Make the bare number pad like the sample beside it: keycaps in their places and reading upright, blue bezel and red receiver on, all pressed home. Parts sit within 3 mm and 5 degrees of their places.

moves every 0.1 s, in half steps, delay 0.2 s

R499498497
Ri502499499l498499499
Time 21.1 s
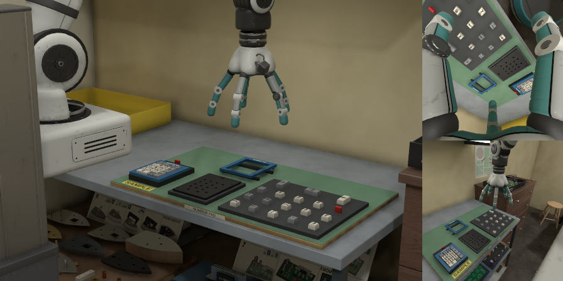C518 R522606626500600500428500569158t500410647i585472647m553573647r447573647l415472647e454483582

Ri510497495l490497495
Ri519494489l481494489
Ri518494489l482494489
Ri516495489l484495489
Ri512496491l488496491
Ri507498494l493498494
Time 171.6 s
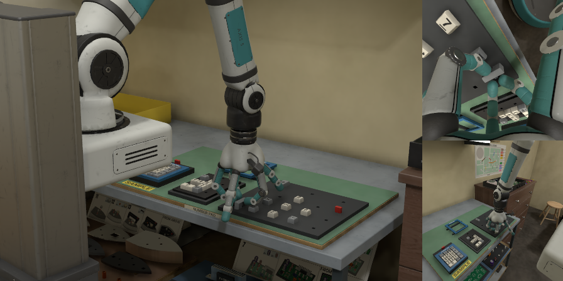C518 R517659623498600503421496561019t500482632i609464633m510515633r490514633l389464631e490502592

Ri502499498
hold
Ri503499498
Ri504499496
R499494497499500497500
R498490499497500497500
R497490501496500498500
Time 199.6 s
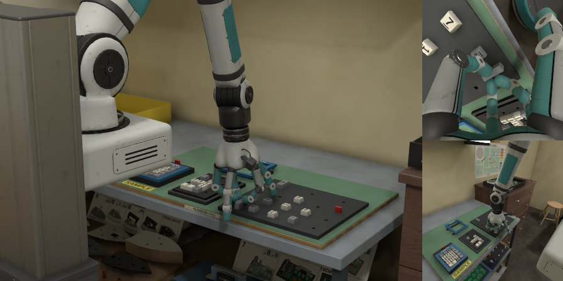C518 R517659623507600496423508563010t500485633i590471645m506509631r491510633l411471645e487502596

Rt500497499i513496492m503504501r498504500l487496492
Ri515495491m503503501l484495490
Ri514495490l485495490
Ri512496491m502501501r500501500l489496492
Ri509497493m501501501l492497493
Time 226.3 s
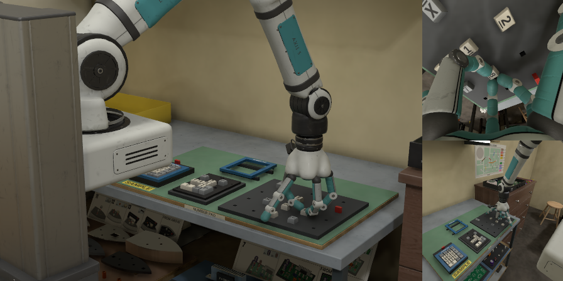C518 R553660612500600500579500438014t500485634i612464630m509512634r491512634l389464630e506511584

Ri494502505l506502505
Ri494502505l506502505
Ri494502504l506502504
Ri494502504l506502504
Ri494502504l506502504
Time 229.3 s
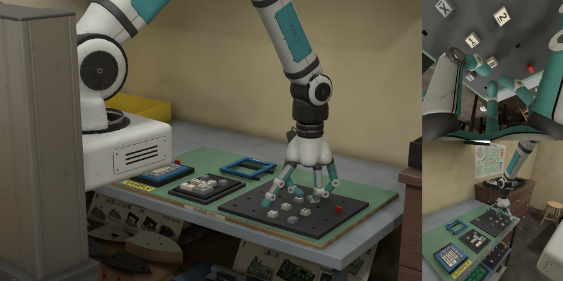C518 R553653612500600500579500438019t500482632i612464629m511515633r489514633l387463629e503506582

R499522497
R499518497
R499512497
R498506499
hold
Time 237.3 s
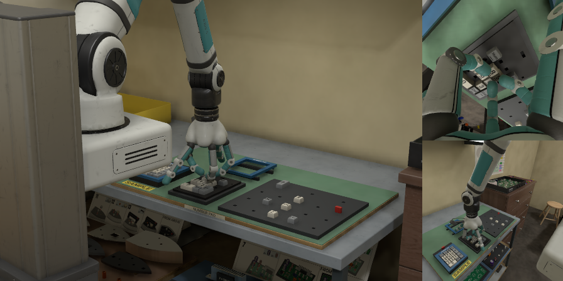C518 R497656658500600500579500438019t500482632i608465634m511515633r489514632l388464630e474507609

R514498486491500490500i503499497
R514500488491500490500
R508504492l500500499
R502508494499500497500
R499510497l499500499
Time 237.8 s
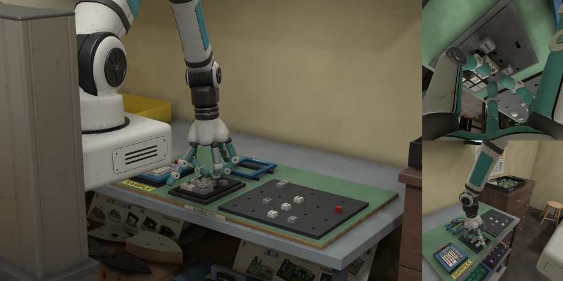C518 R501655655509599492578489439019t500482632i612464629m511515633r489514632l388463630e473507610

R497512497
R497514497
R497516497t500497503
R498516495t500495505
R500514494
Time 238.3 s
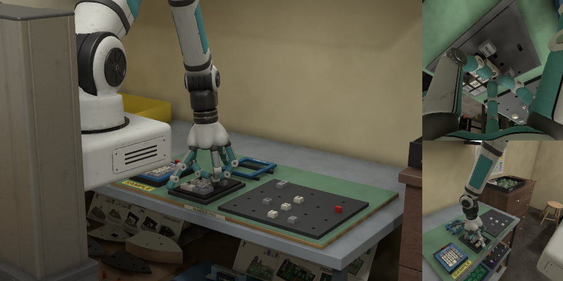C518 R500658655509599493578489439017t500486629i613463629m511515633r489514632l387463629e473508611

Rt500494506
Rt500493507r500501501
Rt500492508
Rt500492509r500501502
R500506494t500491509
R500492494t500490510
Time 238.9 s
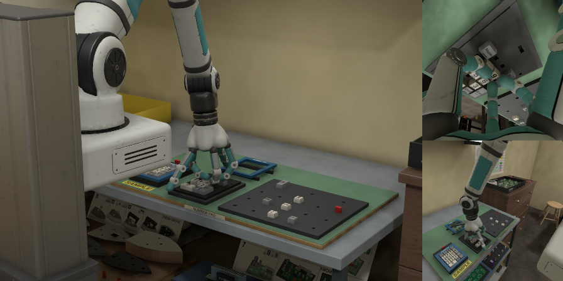C518 R500659655509599493578489439017t500485629i613463629m510515632r489514632l387463629e473509611

R502476494t500490509
R514470488t500491506r500500499
R533472479502498501500t500499500
R561478467503500503500t500505495
R585484458503500503500t500507494
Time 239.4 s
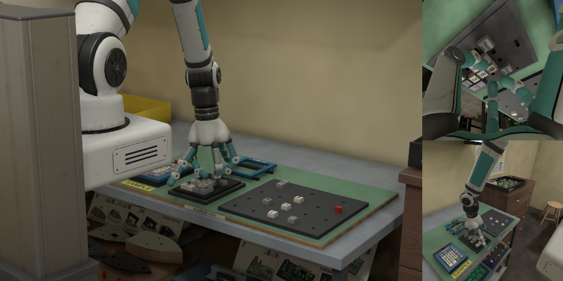C518 R502655654509599493578488439024t500475639i613463629m510515633r489515633l387463629e473506609

R596490451505500504500
R600494448505500504500
R602498447504500506500
R600500449504500506500
R598500452503500503500
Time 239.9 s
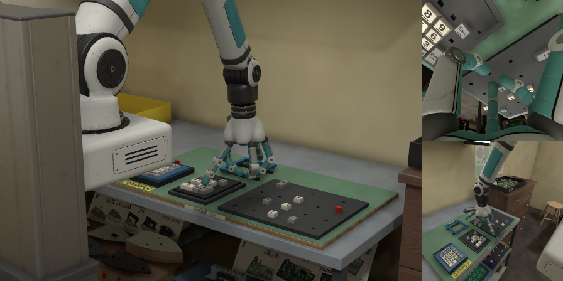C518 R524651643505600496579494439020t500482633i613463629m510515633r489515632l387463629e485504600

R588500455503500503500
R569500464
R546500474502500501500
R521498487
R506498496
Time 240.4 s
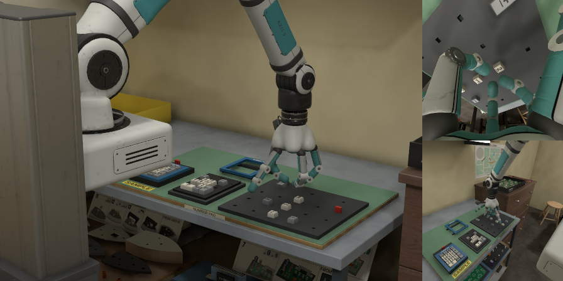C518 R548651632500600500579500439020t500482633i613463629m510515633r489515632l387463629e499509592

hold
hold
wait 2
R498498499
hold
R498498499
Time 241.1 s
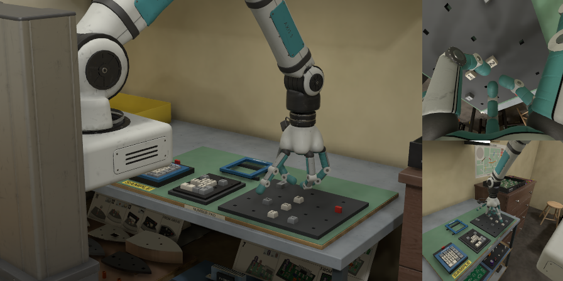C518 R551652630500600500579500439020t500482633i613463629m510515633r489515632l387463629e500510591

hold
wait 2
R499510497
R499520497
R499526497
R501526498
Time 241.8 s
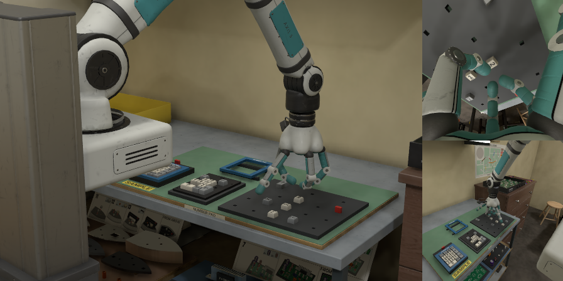C518 R551652630500600500579500439020t500482633i613463629m510515633r489515632l387463629e501510591

R501522498
R498518499
R498510499
R499506497
hold
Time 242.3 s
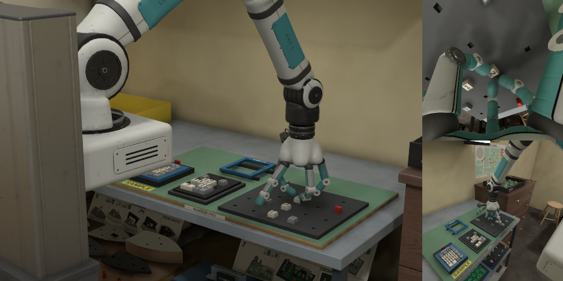C518 R551659630500600500579500439020t500482633i613463629m510515633r489515632l387463629e503515593

hold
Rt500502500m499498500r501499500
Rt500505500m497496500r503496500
Rt500505500m497496500
R500500500t500505500m497496500r503496500
Rt500502498m499499498r501499498
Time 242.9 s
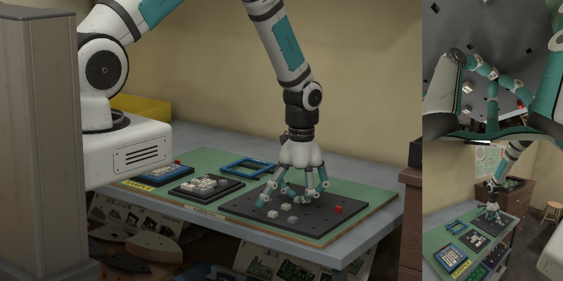C518 R551660630500600500579500439017t500484633i613463629m510513633r490514632l387463629e503515593

Rt500504497i497501503m498497497r502497497l503501503
R499502497t500505495i494502505m497495495r503496495l506502505
Ri494502505r503495496l506502505
Ri494502505l506502505
Rt500506496i494502505l506502505
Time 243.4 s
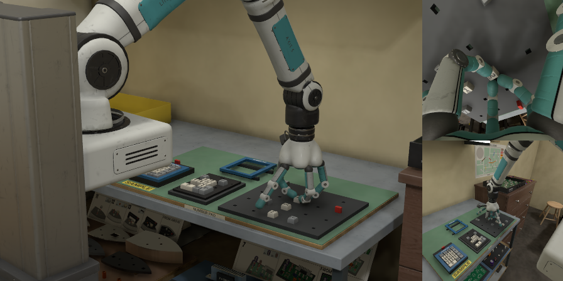C518 R551660630500600500579500439015t500485633i610464631m509513633r491513633l389464631e503515593

Ri494502505l506502505
Ri494502504l506502504
Ri494502504l506502504
Ri494502504l506502504
R499496497i494502504l507502504
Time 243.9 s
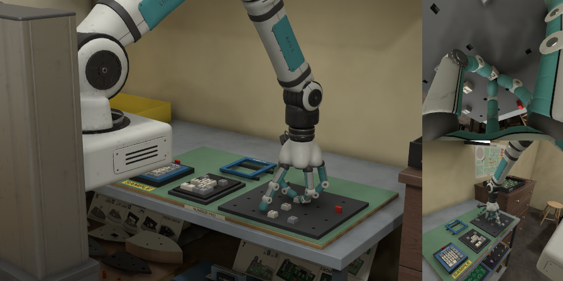C518 R551660630500600500579500439015t500485633i602467639m509513633r491513633l398467638e504515593

R499494497
R499492497
R501490498l504502502
R501486498i499500500l504501502
R496480500
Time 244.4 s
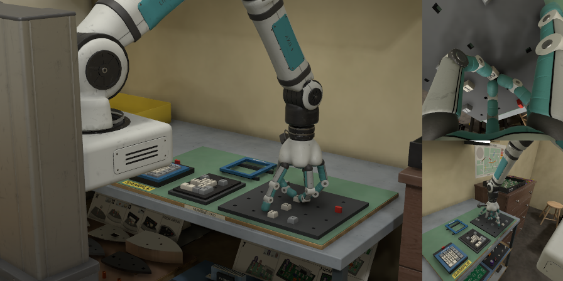C518 R551659630500600500579500439015t500485633i595469643m509513633r491513633l406469643e503515593

R481474505l503501501
R460470513i498501501
R427472524
R402478533
R388488535i498501501
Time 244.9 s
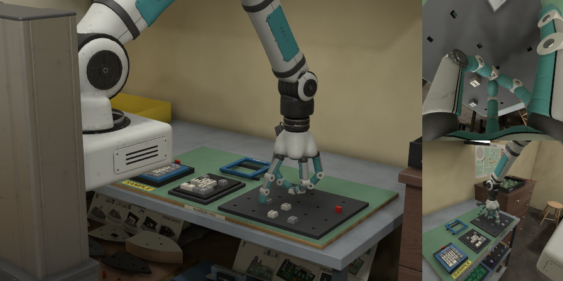C518 R547654632500600500579500439015t500485633i593470643m509513633r491513633l411471645e499510593

R382496537
R381498537501502503500
R381500537
R386502535i498500500
R395506532
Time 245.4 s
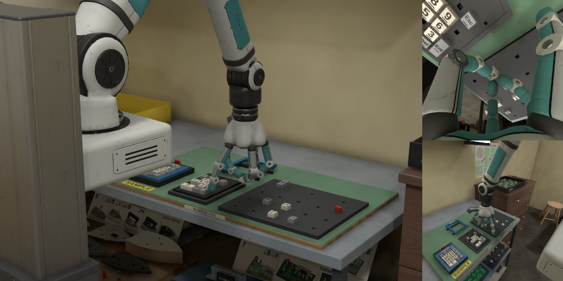C518 R517651642500600500579500438015t500485633i591471645m509513633r491513633l411471645e483502599

R420508525
R447510517
R475508507
R494504500
R499502497
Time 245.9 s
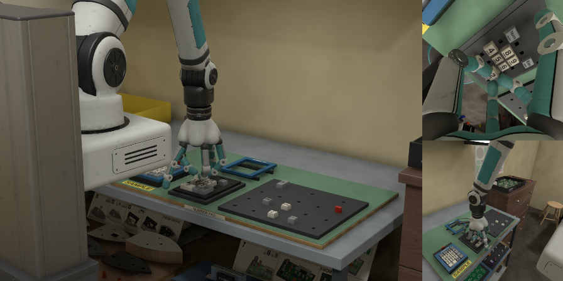C518 R492653650500600500578500438015t500485633i589471645m509513633r491513633l411471645e471502605

hold
hold
hold
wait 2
R502498496
hold
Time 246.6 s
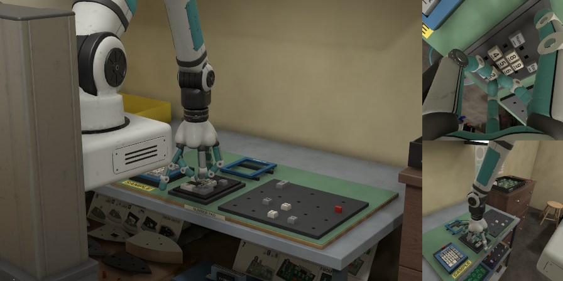C518 R491654651500600500578500438015t500485633i589471645m509513633r491513633l411471645e471502606

hold
hold
R501502498t500508494i501500500m495494495r505494495
R501506498m495494494
R501508498t500509493
R501506498
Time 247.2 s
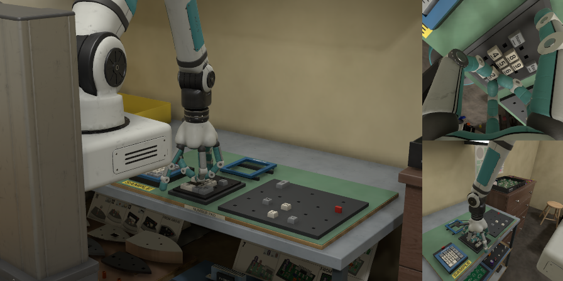C518 R491655650500600500578500438015t500485633i589471645m509513633r491513633l411471645e471502606

R501506498501498498500
R502506496
R500506496500500500500
R500506496
R500508496
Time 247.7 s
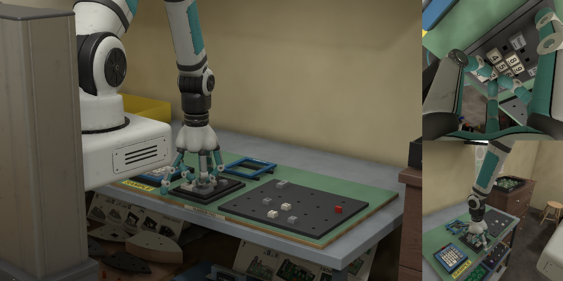C518 R491657650500600500579500439015t500485633i590471645m509513633r491513633l411471645e472504607

R500510496
R500510496
R500510496
Rt500508495i499500500r505493494
hold
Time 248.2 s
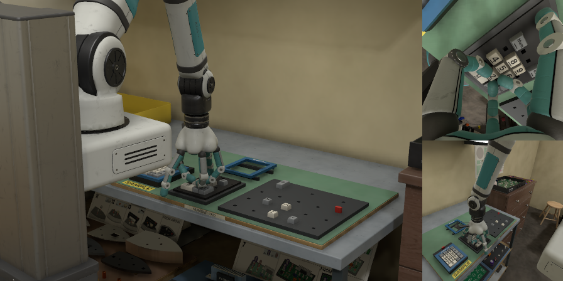C518 R491658650500600500579500439015t500485632i590471645m509513633r491514633l411471645e472505608

hold
R500502496t500504498m497496498r503496498
R501498498t500500499i500500501m500500501r500500501
R501496498t500499500i500500501m500501500r500501500
Ri500500501m501501500r499501500
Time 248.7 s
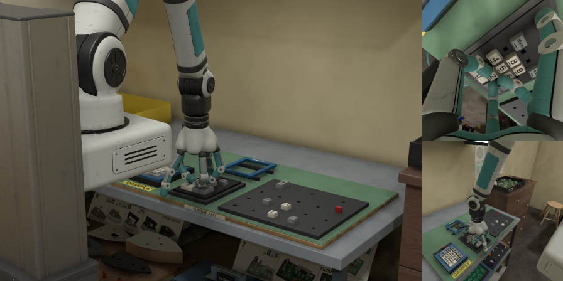C518 R491658650500600500579500439015t500485632i590471644m509513633r491514633l411471645e472505608

R500492496t500498500i500500499m501502499r499502499
R500488496i500500499m501501500r499501500
Rt500498500i507498496l493498497
Ri513496493l487496493
Ri517495490l487496492
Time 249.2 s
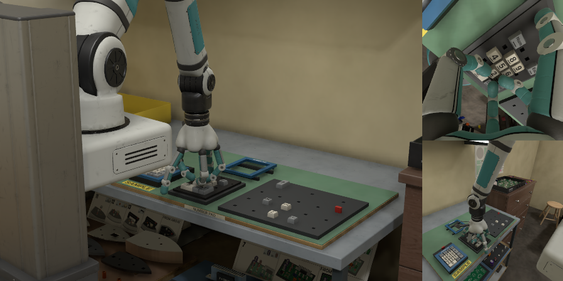C518 R492657650500600500579500438019t500483632i590471645m510515632r490515632l411471645e472504607

Ri515495490l487496491
Ri511496491l488496491
R501492498m501500500
R502488496499500497500i503499497l494498495
R508490492494500493500l497499497
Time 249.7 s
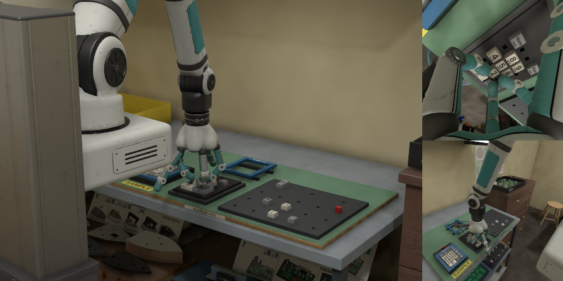C518 R492656650500600500579500438020t500482632i609464632m510515633r490515633l392465633e472504607

R514494488491500490500i503499498
R514498486491500490500i504499496
R514500488491500490500i503499497
R508504492
R502508494499500497500
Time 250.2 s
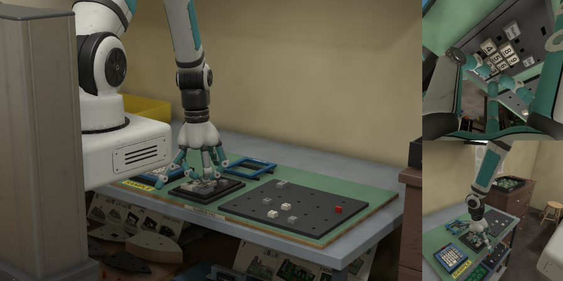C518 R494655648507600494579491439020t500482632i611464630m511515633r490515633l388464629e471503607

R499508497
R496506498
R496506498t500499501
R499508497t500498502
R499512497t500497504
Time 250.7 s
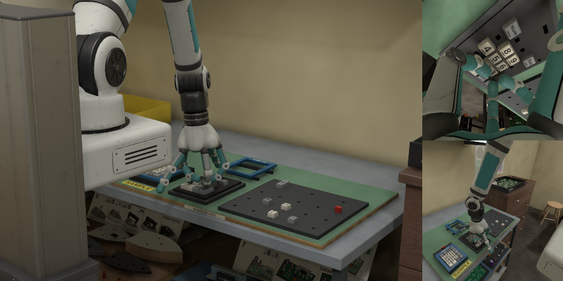C518 R495657648509599492578488439019t500484630i613463629m511515633r490515633l388464629e471504608

R500514496
R500514496t500495506
R502514496t500494506
Rr500499500
Rt500493507
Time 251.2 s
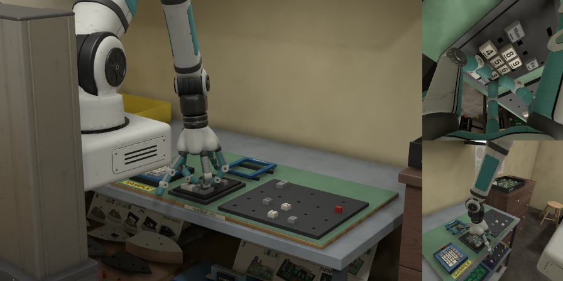C518 R494658648509599493578488439018t500485630i613463629m510515633r490515632l388464629e471505609

hold
Rt500492508
R502508496t500491508r499500501
R502492496t500491509
R504476495t500490509
R522470500500500500500
R546470504502500501500t500500499
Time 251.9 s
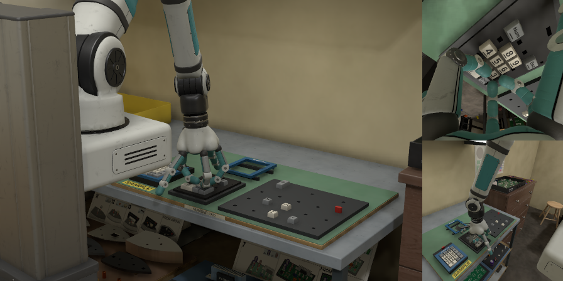C518 R495658648509599493578489439019t500482633i613463629m511515633r489514633l388464629e471505609

R580476510503500503500t500505495
R607484514504500506500t500506495
R619492515506500507500t500504496
R619498515507500505500t500502498
R618500515505500504500t500501499
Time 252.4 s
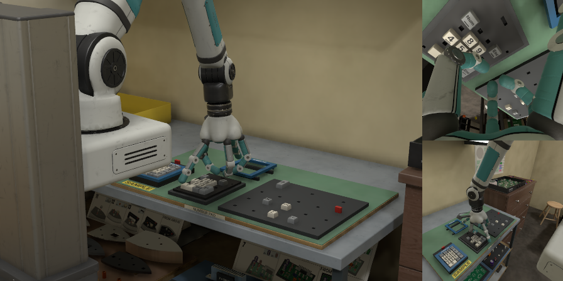C518 R511651650506600495579492439021t500480634i613463629m511515633r489514633l388464629e478504604

R611500514505500504500
R589498511505500504500
R560498506503500503500
R530498502
hold
